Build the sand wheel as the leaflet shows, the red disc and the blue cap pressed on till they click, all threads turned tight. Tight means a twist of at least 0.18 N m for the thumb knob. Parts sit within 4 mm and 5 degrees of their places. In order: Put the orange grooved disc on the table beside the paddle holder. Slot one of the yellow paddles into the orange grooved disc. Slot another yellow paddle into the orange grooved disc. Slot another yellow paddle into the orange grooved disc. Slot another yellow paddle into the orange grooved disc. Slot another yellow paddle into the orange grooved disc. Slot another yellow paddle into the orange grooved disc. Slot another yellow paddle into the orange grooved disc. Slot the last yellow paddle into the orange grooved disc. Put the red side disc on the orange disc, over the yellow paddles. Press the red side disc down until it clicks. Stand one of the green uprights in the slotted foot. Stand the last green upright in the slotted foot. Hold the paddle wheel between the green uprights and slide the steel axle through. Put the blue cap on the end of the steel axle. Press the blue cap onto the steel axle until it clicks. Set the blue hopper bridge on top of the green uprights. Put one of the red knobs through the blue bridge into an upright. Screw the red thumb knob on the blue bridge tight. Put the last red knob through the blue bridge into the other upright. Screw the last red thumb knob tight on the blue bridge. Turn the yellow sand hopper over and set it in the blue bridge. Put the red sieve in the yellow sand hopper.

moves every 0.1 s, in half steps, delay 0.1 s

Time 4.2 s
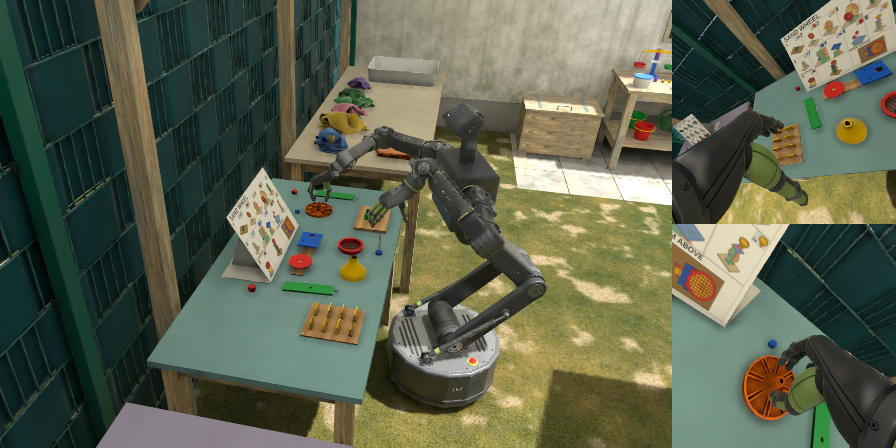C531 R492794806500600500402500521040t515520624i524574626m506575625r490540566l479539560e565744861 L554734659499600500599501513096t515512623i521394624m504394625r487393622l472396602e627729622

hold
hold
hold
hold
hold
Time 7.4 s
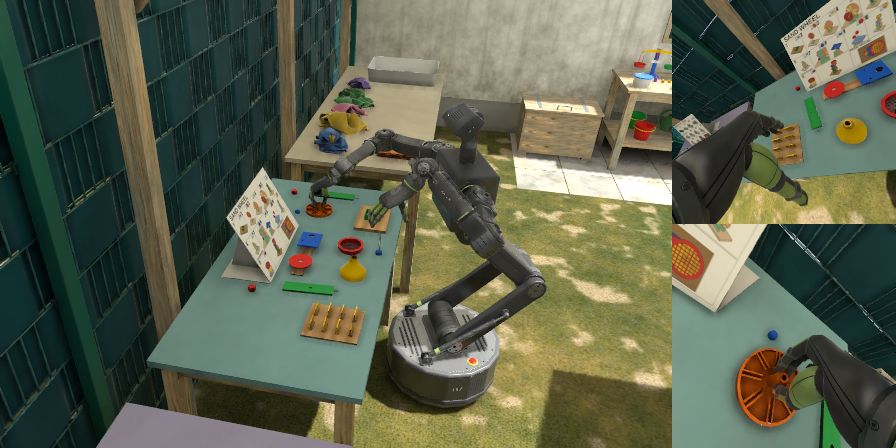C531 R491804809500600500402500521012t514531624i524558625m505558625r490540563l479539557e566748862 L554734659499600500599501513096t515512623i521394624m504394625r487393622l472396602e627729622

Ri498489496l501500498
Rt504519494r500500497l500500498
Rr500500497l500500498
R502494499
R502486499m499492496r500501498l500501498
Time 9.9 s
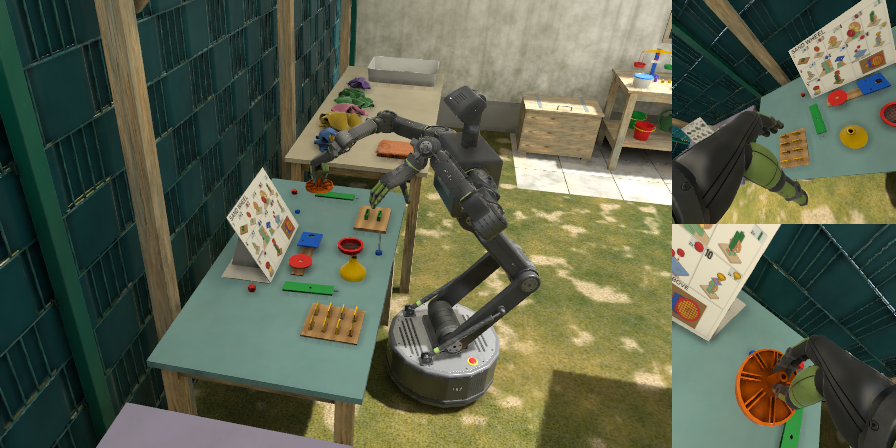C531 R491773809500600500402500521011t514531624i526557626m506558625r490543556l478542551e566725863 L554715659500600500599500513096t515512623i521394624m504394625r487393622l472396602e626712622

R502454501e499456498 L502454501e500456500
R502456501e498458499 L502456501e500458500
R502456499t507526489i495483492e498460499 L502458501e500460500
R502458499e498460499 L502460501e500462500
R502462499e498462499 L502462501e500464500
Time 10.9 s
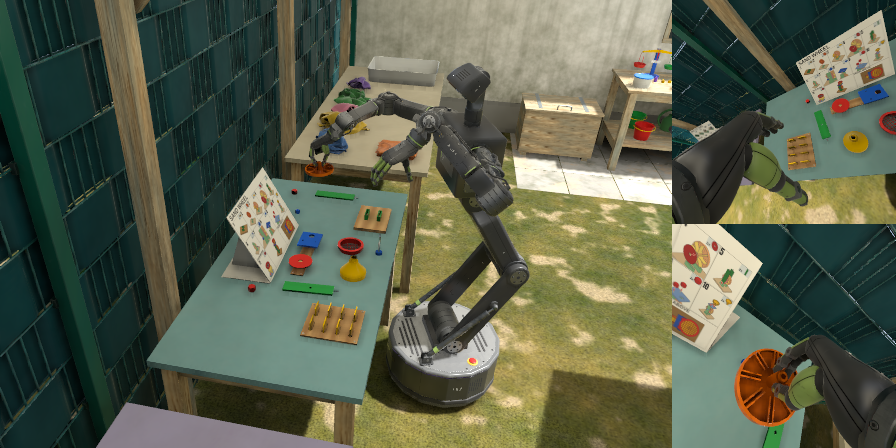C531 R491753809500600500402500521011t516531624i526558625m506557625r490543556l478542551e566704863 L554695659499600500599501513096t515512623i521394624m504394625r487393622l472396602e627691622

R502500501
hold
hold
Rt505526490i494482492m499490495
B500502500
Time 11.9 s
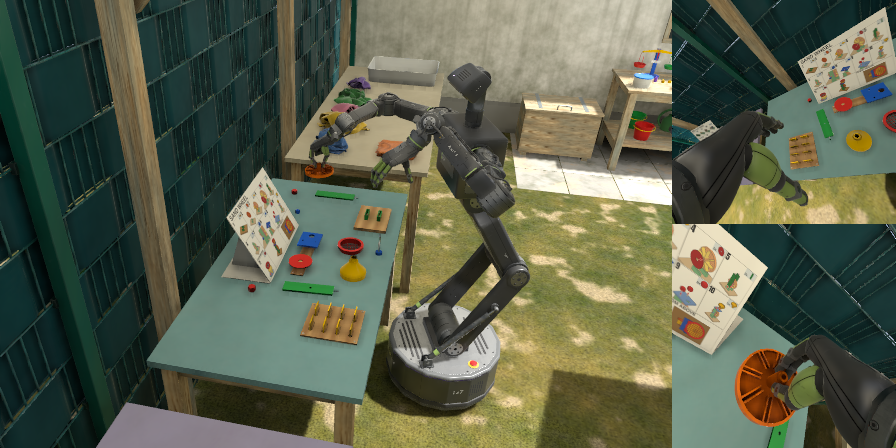C531 R491753804500600500402500521012t517531624i523559626m505556625r490543556l478542551e566704858 L554696654499600500599501513096t515512623i521394624m504394625r487393622l472396602e627691618

Rt503526490 L503498497 B503528500
B504532500
B504535500
B505538501
Rt502526490 B505542501
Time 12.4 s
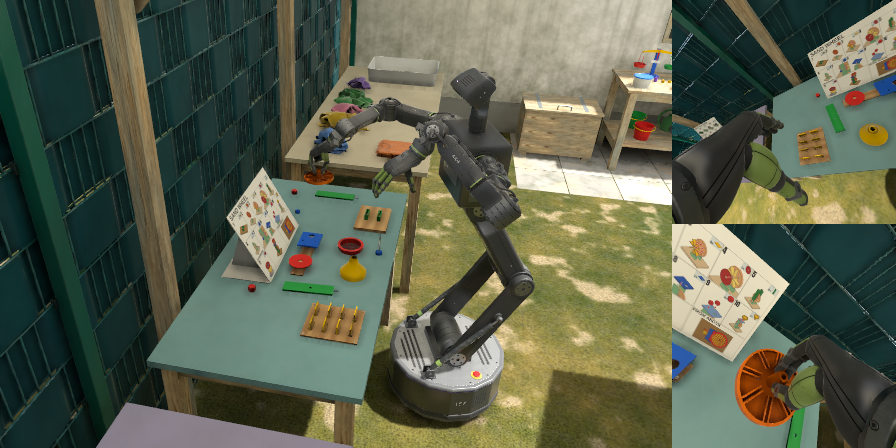C531 R491753787500600500402500521012t517531624i523559626m505557625r490543556l478542551e566704843 L554696637499600500599501513096t515512623i521394624m504394625r487393622l472396602e627691602

B505546500
B506549500
B506551500
B506554500
Rt502526491 B507557500
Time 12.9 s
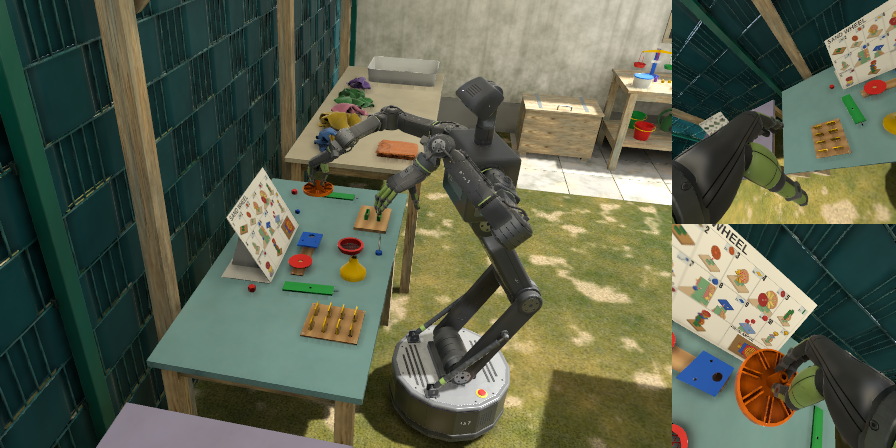C531 R491753760500600500402500521012t516531624i523559626m505557625r490543556l478542551e566704817 L554696610499600500599501513096t515512623i521394624m504394625r487393622l472396602e627691576

B507559501
B507561501
B507563500
B508564500
B508565500
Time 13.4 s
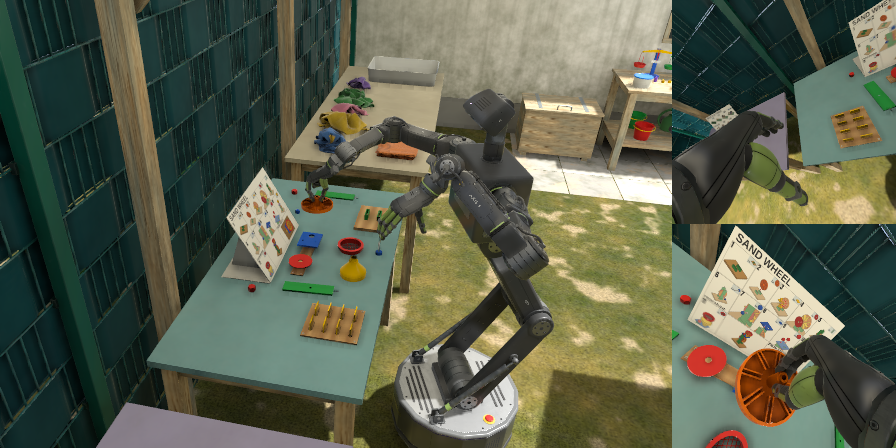C531 R491753727500600500402500521012t515531624i523558626m505557625r490543556l478542551e566704784 L554696576499600500599501513096t515512623i521394624m504394625r487393622l472396602e628691543

B508566500
Rt502526490 B508567500
B508567501
B508568501
B508567500
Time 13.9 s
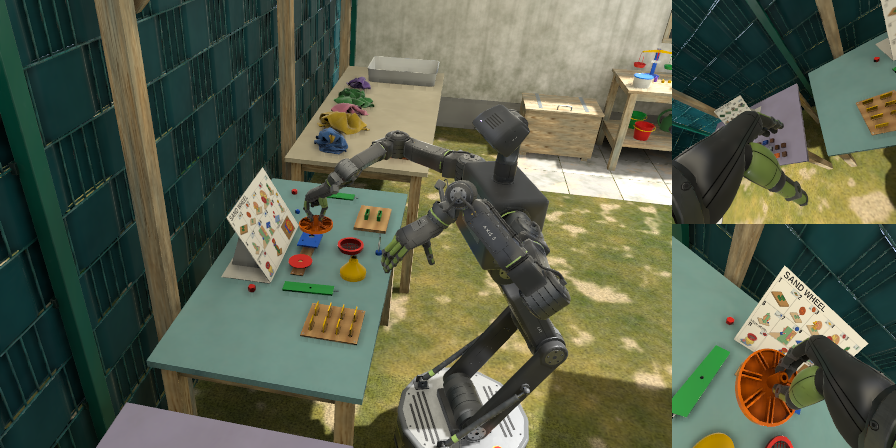C531 R491753689500600500402500521012t514531624i523558625m505557625r490543556l478542551e566704747 L555696539499600500599501513096t515512623i521394624m504394625r487393622l472396602e628691506

B508567500
B508566500
B508565500
B507564500
B507562501
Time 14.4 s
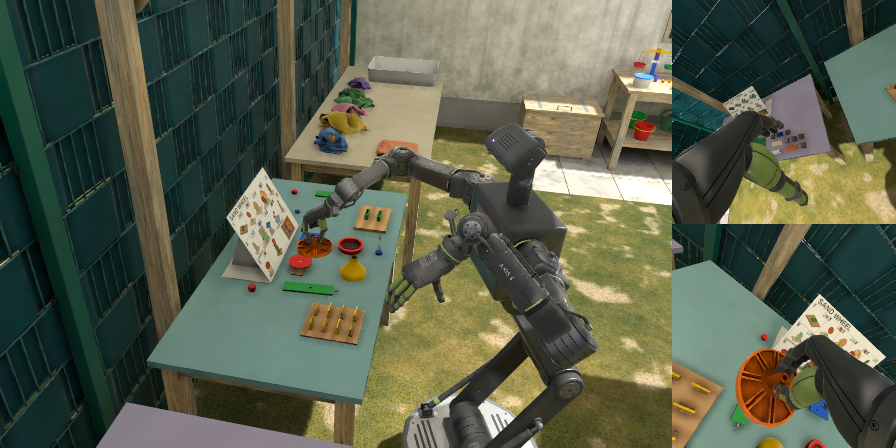C531 R492753653500600500402500521012t513531624i522558625m505557625r490543556l478542551e567704710 L555696502499600500599501513096t515512623i521394624m504394625r487393622l472396602e628691470

B507560501
B507558500
B507556500
B507554500
B506551500
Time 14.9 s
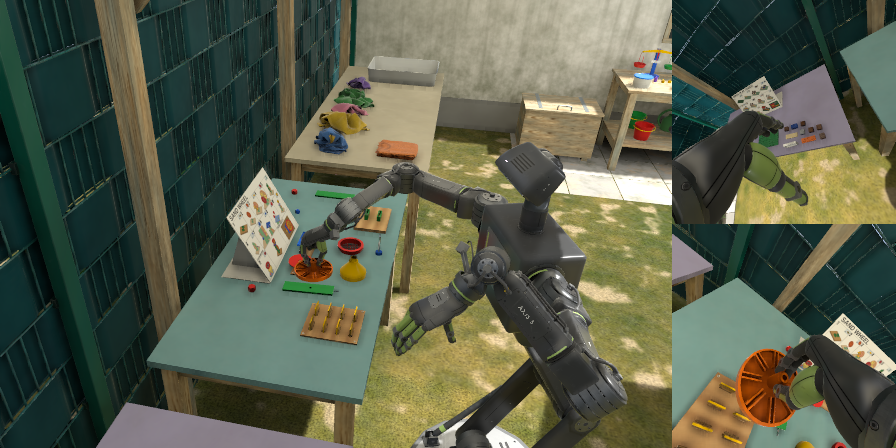C531 R492753620500600500402500521012t513531624i522558625m505557625r490543556l478542551e567704677 L556696470499600500599501513096t515512623i521394624m504394625r487393622l472396602e629691437

B505548500
B505544501
B505541500
B505537500
B504533500
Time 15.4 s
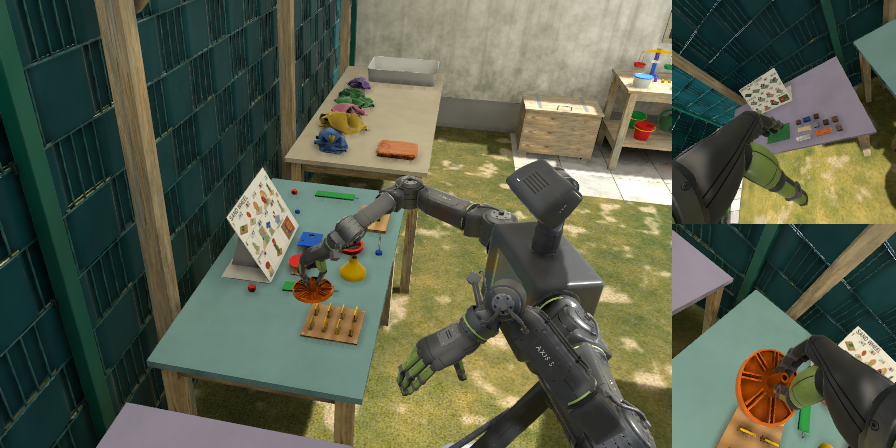C531 R492753595500600500402500521012t513531624i522558625m505557625r490543556l478542551e567704651 L556696445499600500599501513096t515512623i521394624m504394625r487393622l472396602e629691411

B503530500
B503526500
B503522500
B502518500
Rt505526490m500490495 B501514500
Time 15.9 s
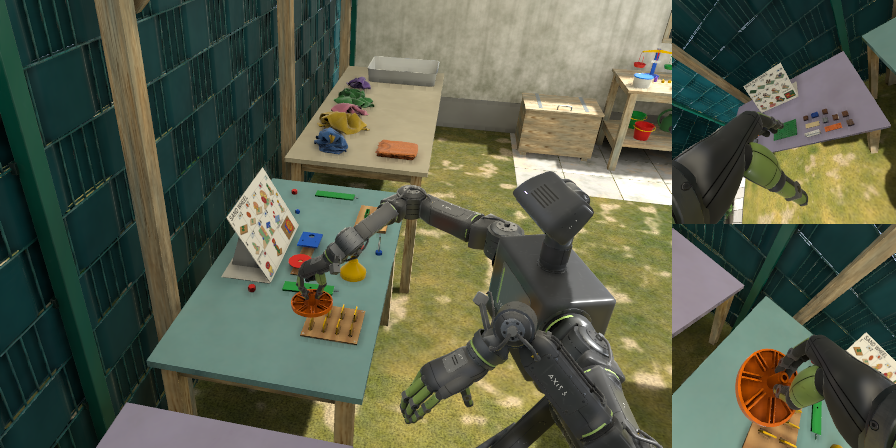C531 R492753580500600500402500521012t513531624i522558625m505557625r490543556l478542551e567704635 L556696430499600500599501513096t515512623i521394624m504394625r487393622l472396602e630691395

B501509500
hold
hold
hold
R505514503500494500500
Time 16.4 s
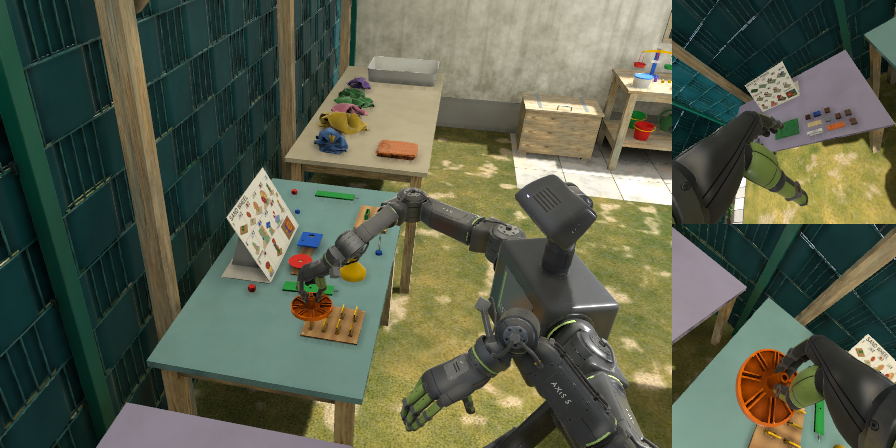C531 R492753577500600500402500521012t513531624i522558625m505557625r490543556l478542551e567704631 L556696427499600500599501513096t515512623i521394624m504394625r487393622l472396602e630691391

R508534500501486502500
R511560501499476502500
R513582503499468502500
R514600507499462504500
R516608506499458504500
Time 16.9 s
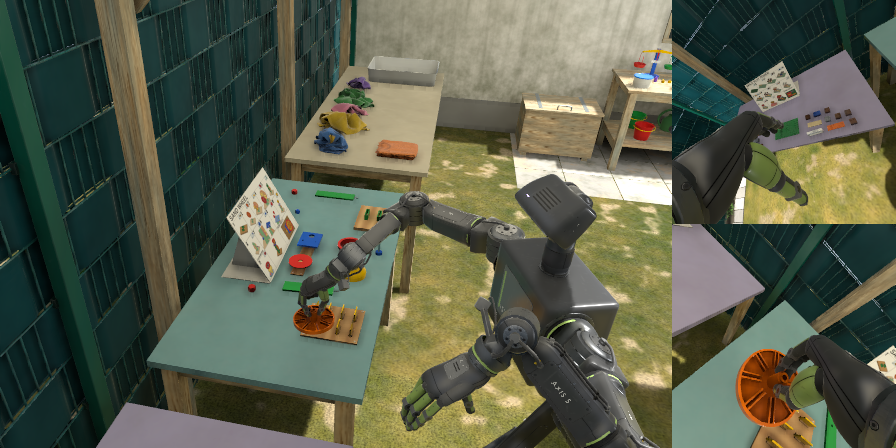C531 R494769577499600500400499500012t513531624i522558625m505557625r490543556l478542551e571709634 L556696427499600500599501513096t515512623i521394624m504394625r487393622l472396602e630691391

R516606506499460502500
R514598505499466502500
R509584504499476502500
R507568502499484502500
R504544501
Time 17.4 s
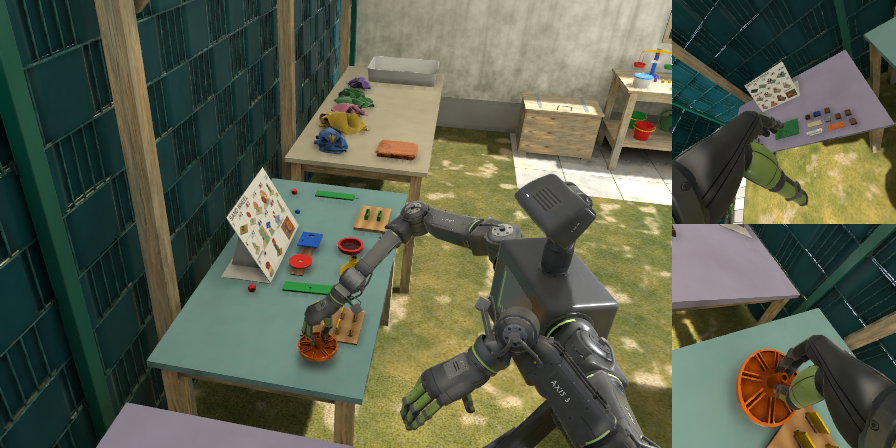C531 R497796578497600498405496470012t513531624i522558625m505557625r490543556l478542551e574719636 L556696427499600500599501513096t515512623i521394624m504394625r487393622l472396602e630691391

R504526499
hold
R502500501
hold
hold
R502502499502500501500
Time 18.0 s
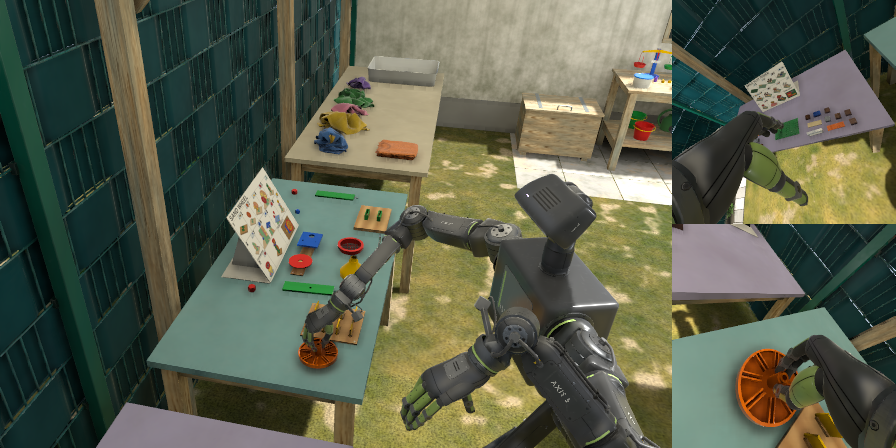C531 R497801578496600498405496468012t513531624i522558625m505557625r490543556l478542551e574722634 L556696427499600500599501513096t515512623i521394624m504394625r487393622l472396602e630691391

R502508499t506525491i497480491m501491496
R501512498504500501500
R501512498
R501508498502502501500t503528490i503481492
R502504501
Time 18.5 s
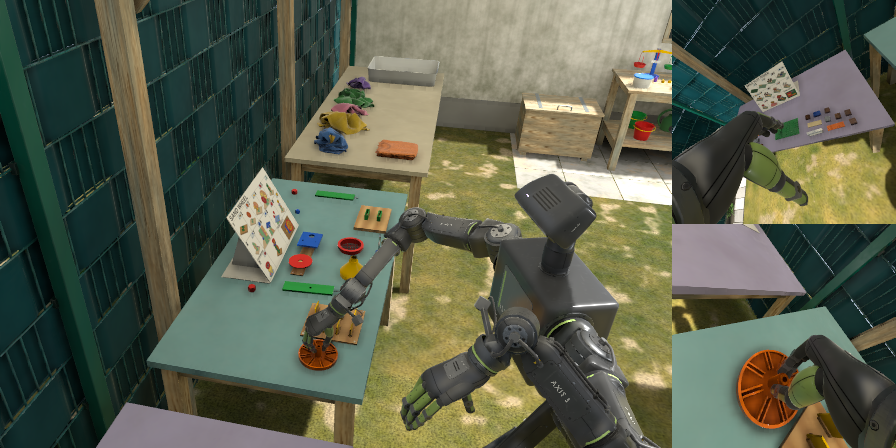C531 R497804578496600500405496468013t516529625i517558625m506557625r490543556l478542551e573723633 L556696427499600500599501513096t515512623i521394624m504394625r487393622l472396602e630691391

R502502501t500527490
hold
Ri495486494m499489495
hold
Rt502520493i496491496m499491496
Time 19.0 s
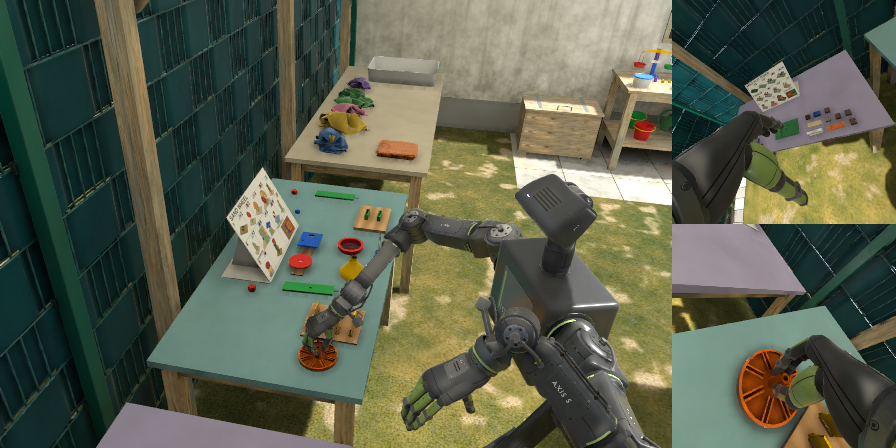C531 R497804578495600501405496469010t515531624i526553624m506559626r490543556l478542551e573724633 L556696427499600500599501513096t515512623i521394624m504394625r487393622l472396602e630691391

Rt501507499i499497499m500497499
Rt501499500i501501500m500501500
Rt501497500i501503500m501503500
Rt501495500i501504500m500505500
Rt501489499i501517500m500513499r500500503l501498503
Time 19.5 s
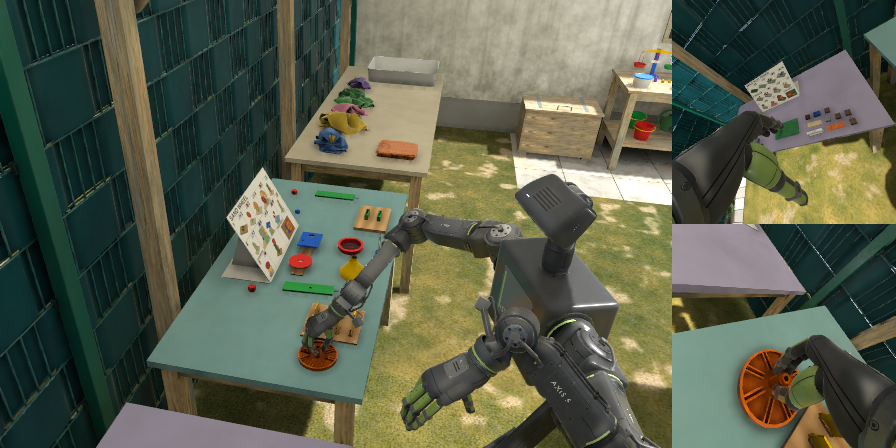C531 R497805578495600501405496469015t515528624i526556624m506562626r490543556l478542551e573724633 L556696427499600500599501513096t515512623i521394624m504394625r487393622l472396602e630691391

Rt500493500i499516501m500510500r500499504l501497504
Rt500497500i498511501m500506500r500498507l500499504
Rr500499504l500499503
Ri498500500r500500504
R500494500t500501500i499500500r500500502l500500502
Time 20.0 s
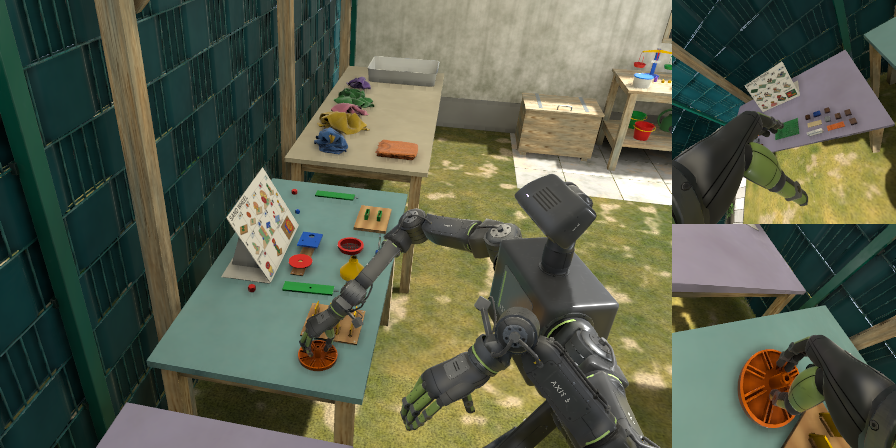C531 R497805578495600501405496469035t515521624i525571625m506572626r490541562l478540556e573724633 L556696427499600500599501513096t515512623i521394624m504394625r487393622l472396602e630691391

R500482500r500500502l501500502
R502468501r500500502
R502454501l501500502e501470510
R502448499r500499501
R502466499r500499501
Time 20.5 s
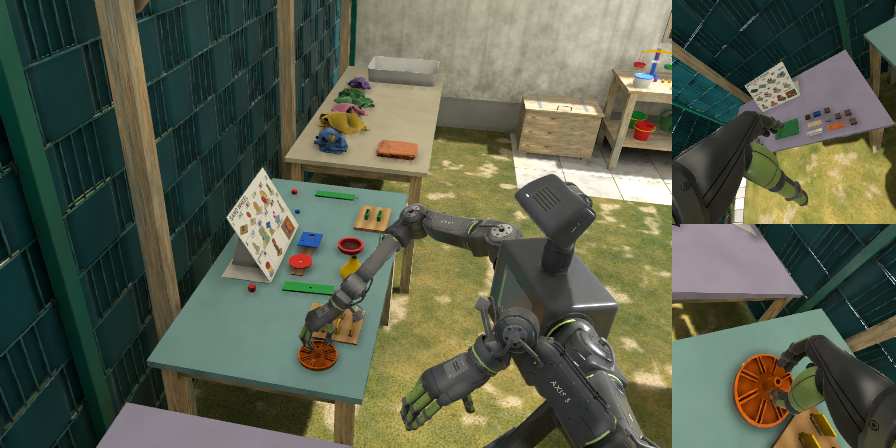C531 R497797578495600501405495469035t515522624i524571625m506572626r490541565l479539559e573721634 L556696427499600500599501513096t515512623i521394624m504394625r487393622l472396602e630691391

R502488501
hold
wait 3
R502498499
R501498498
hold
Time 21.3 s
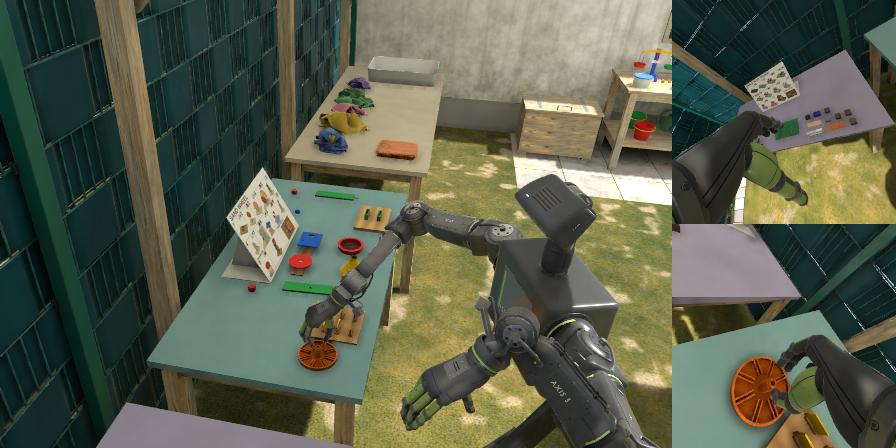C531 R497795578495600501405496469035t515522624i524571625m506572626r490540566l479539559e573718635 L556696427499600500599501513096t515512623i521394624m504394625r487393622l472396602e630691391

hold
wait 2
R503496495496500499500
R505494486489504497500
R504492478484508494500
R506488467477510492500
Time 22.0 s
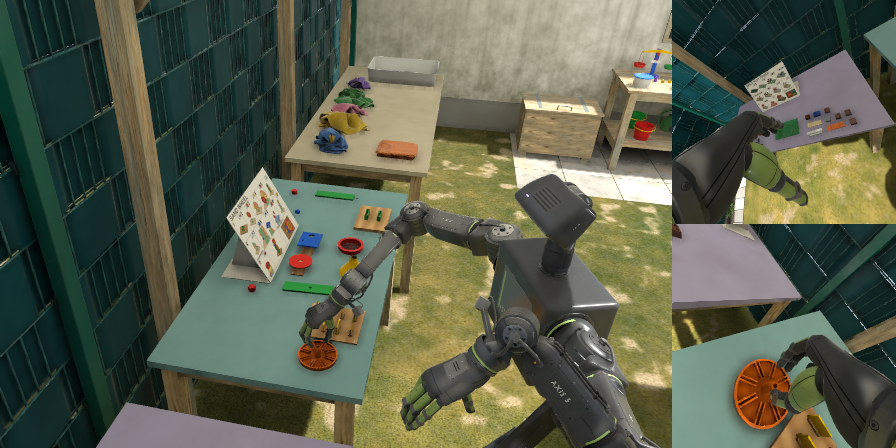C531 R497794576496600497405496470035t515522624i524571625m506572626r490540566l479539559e573718635 L556696427499600500599501513096t515512623i521394624m504394625r487393622l472396602e630691391

R508484459470512489500
R507478450463516487500
R507470442457520485500
R506462436451522480500
R504454431446524477500
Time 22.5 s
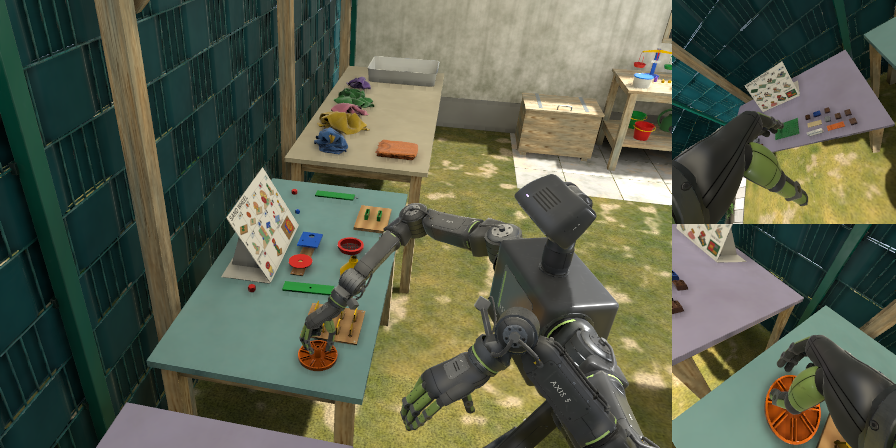C531 R499789563505594467401500484035t515522624i524571625m506572626r490540566l479539559e573720634 L556696427499600500599501513096t515512623i521394624m504394625r487393622l472396602e630691391

R503444427439526475500
R501434427434528470500
R496420431431530467500
R492412438428530463500
R485402446423530459500
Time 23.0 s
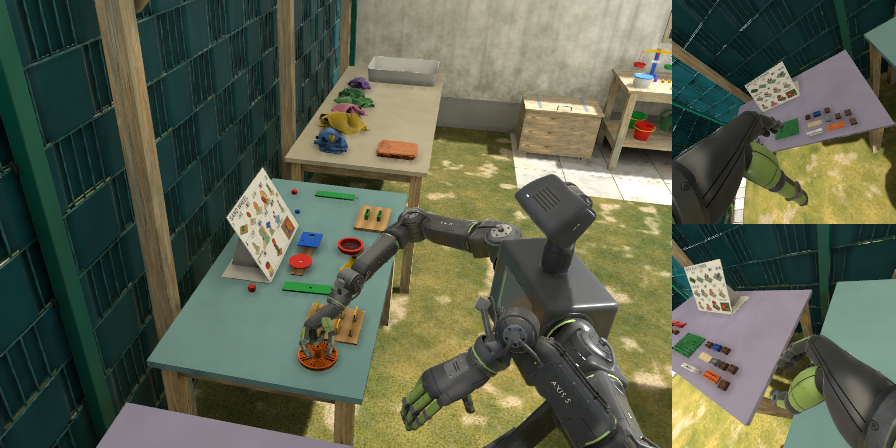C531 R499772541511558419403523504035t515522624i524571625m506572626r490540566l479539559e571723632 L556696427499600500599501513096t515512623i521394624m504394625r487393622l472396602e630691391

R480396456420532455500
R475392467416532450500
R469392484415530446500
R463394500413530445500e497516488
R460400513412528441500e497514490
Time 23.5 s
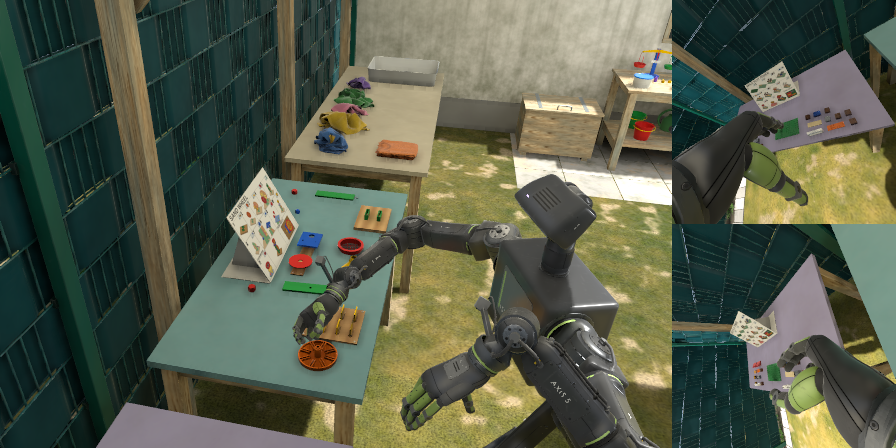C531 R492741530492484402424565495035t515522624i524571625m506572626r490540566l479539559e571728629 L556696427499600500599501513096t515512623i521394624m504394625r487393622l472396602e630691391

R457410526409526438500e499520488
R452422538406524436500
R449436549403522433500
R449456557400522429500
R453476562398520428500
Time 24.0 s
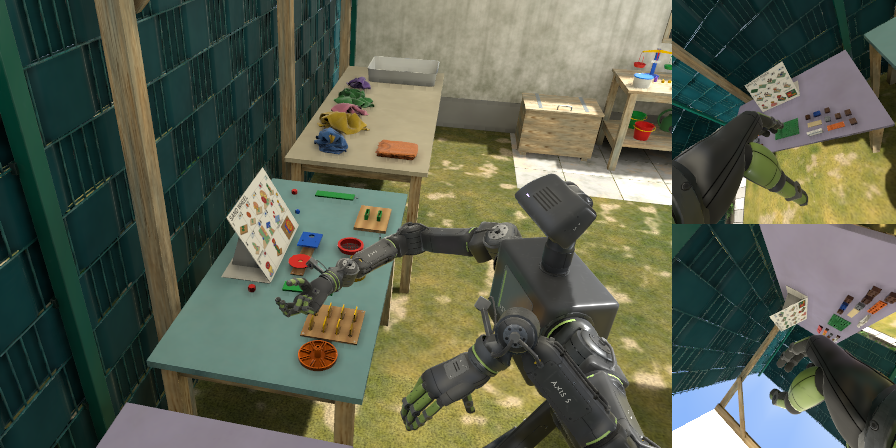C531 R477716539444434450464574444035t515522624i524571625m506572626r490540566l479539559e570733626 L556696427499600500599501513096t515512623i521394624m504394625r487393622l472396602e630691391

R458498561398518428500e503536481
R466516557400516427500e504538478
R474530550402514429500
R484542542405512430500
R494552531407510432500
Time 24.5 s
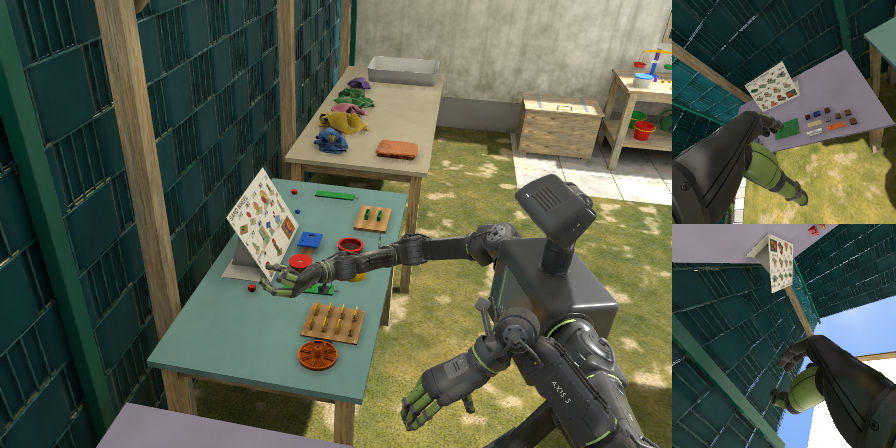C531 R464718557404474513484512402035t515522624i524571625m506572626r490540566l479539559e571741622 L556696427499600500599501513096t515512623i521394624m504394625r487393622l472396602e630691391

R502556522410510433500
R509558512412510435500e508534477
R518558504419510437500e510536475
R524556498424510440500e510534477
R529550494429508443500e511530480
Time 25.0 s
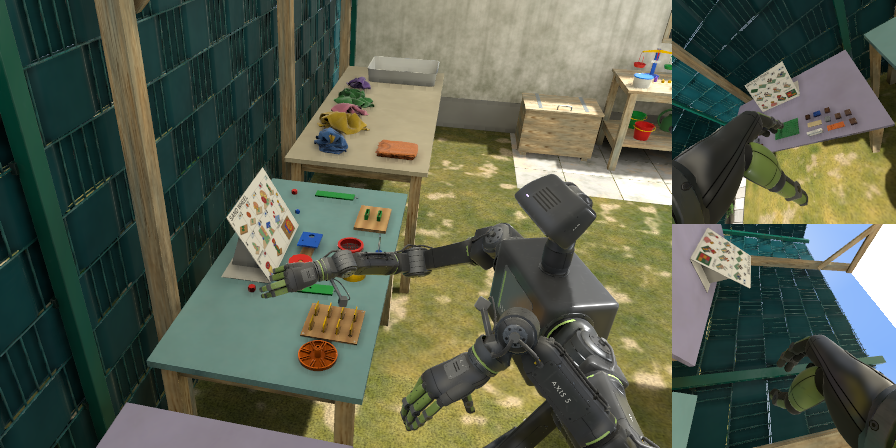C531 R465737562414550511462450422035t515522624i524571625m506572626r490540566l479539559e574749617 L556696427499600500599501513096t515512623i521394624m504394625r487393622l472396602e630691391

R531542492436508447500e512526482
R530534490446506454500e510522483
R528528490454506461500e510518485
R525520491462504467500e507514488
R519512495473502476500e506510490
